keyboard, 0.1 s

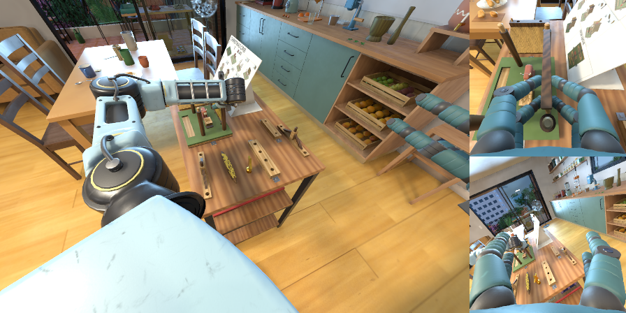R 291 150 178, -9 7 99, 92 38 5, 112, tips 19 -66 131, 19 66 131, -19 66 131, -19 -66 131. L -65 390 637, -30 61 73, 93 1 37, 8, tips 18 10 131, 19 -14 130, -19 -11 130, -19 10 130. Base. Head 49 50. Camera 537, 0 77 64, 100 0 0

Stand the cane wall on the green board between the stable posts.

L> f2 x8
